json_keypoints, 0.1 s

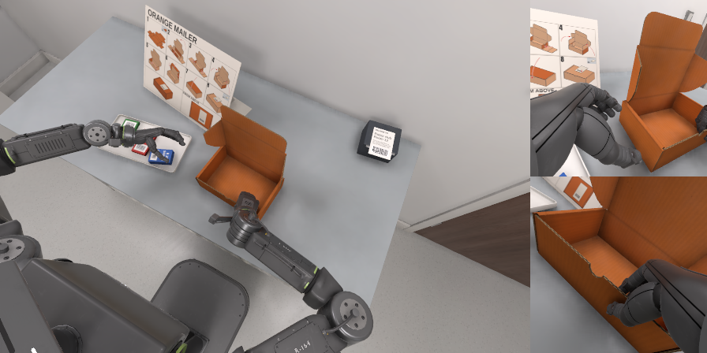R 440 -40 48, -6 26 -96, 98 19 -1, 0, tips 13 33 104, 18 44 106, 2 41 104, -11 37 101, -22 39 91. L 477 206 141, -7 -77 -63, -98 17 -9, 58, tips 13 -4 105, 18 -75 106, 3 -75 105, -10 -75 102, -23 -77 91. Base. Camera 265 -208 851, 35 16 -92, 47 -88 2
{"right": {"points": [447.7, -71.6, 163.3, 430.7, -41.9, 47.8, 450.3, -38.2, 47.6], "thumb": [13.4, 33.4, 103.5], "index": [17.7, 43.6, 105.9], "middle": [1.8, 40.7, 103.9], "ring": [-10.9, 37.4, 101.2], "little": [-22.3, 38.7, 90.8]}, "left": {"points": [485.4, 299.0, 217.1, 438.4, 212.9, 137.9, 514.8, 200.0, 144.7], "thumb": [12.5, -4.4, 104.7], "index": [17.6, -74.8, 105.5], "middle": [3.2, -74.8, 105.0], "ring": [-10.1, -75.4, 102.2], "little": [-23.3, -77.0, 90.7]}, "base": [0.0, 0.0, 0.000]}

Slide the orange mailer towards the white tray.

{"right": {"points": [453.7, -74.5, 162.7, 434.2, -46.2, 47.3, 454.1, -41.0, 47.0], "thumb": [12.4, 54.4, 93.5], "index": [16.7, 28.7, 98.9], "middle": [3.8, 36.7, 100.9], "ring": [-9.9, 34.4, 100.2], "little": [-22.1, 37.9, 91.2]}, "left": {"points": [496.2, 331.5, 221.2, 443.4, 286.4, 113.0, 521.3, 241.6, 132.8], "thumb": [12.6, 3.2, 104.5], "index": [17.6, -81.4, 105.3], "middle": [3.2, -81.9, 104.8], "ring": [-10.0, -82.4, 102.6], "little": [-23.4, -82.7, 88.6]}, "base": [-0.1, 0.0, 0.000]}
